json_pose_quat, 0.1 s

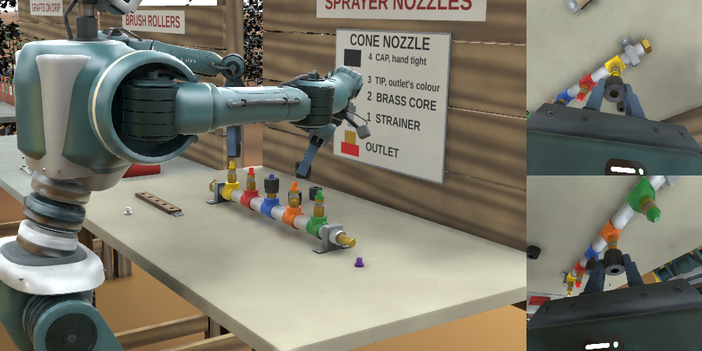R 523 31 152, -33 27 -91, -63 -78 0, 32. L 513 324 148, 1 0 -100, 72 70 0, 32. Base. Camera -441 -1351 499, 52 83 -21, 85 -53 0
{"right": {"position": [0.523, 0.031, 0.152], "rotation": [0.073, -0.921, 0.325, 0.203], "gripper": 0.032}, "left": {"position": [0.513, 0.324, 0.148], "rotation": [0.003, 0.390, 0.921, 0.001], "gripper": 0.032}, "base": [0.000, 0.000, 0.000]}

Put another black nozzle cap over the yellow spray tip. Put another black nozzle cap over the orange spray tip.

{"right": {"position": [0.515, 0.039, 0.149], "gripper": 0.000}, "left": {"position": [0.511, 0.328, 0.144], "rotation": [0.003, 0.395, 0.919, 0.000], "gripper": 0.000}}
